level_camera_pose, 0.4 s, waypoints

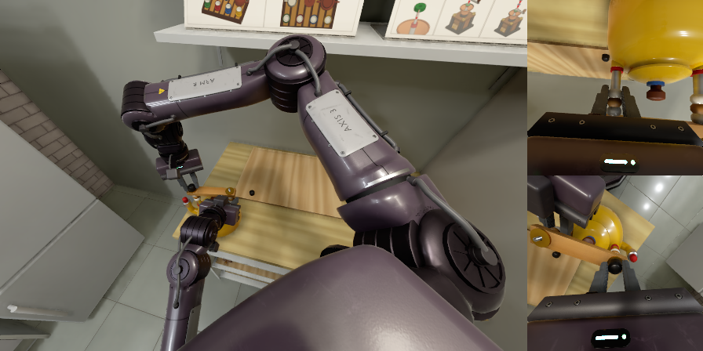R -233 443 354, 0 100 0, -92 0 -39, 23. L -110 513 344, 19 57 80, -97 0 23, 21. Base. Head -35 48. Camera 648, 0 74 67, 100 0 0
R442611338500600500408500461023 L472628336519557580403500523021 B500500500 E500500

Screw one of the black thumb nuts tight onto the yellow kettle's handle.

R442611339500600500408500461034 L472628336519557580403500523000 E501500
